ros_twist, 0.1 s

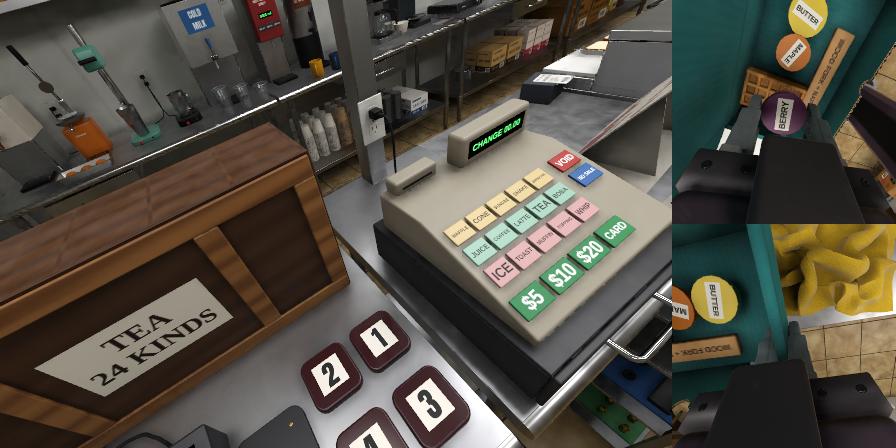R 361 -292 120, 20 0 -98, 0 -100 0, 13. L 405 -119 193, 7 -12 -99, -99 -15 -5, 50. Base. Camera 544 1722 579, 71 -25 -66, -50 -83 -22

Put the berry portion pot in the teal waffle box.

right_twist: {linear: {x: 0.006, y: 0.003, z: 0.013}, angular: {x: 0.13, y: -0.04, z: -0.01}}
right_gripper: {position: 0.007}
left_twist: {linear: {x: 0.021, y: -0.248, z: -0.003}, angular: {x: -0.12, y: -0.02, z: -0.73}}
left_gripper: {position: 0.048}
cmd_vel: {linear: {x: 0.000, y: 0.000}, angular: {z: 0.00}}
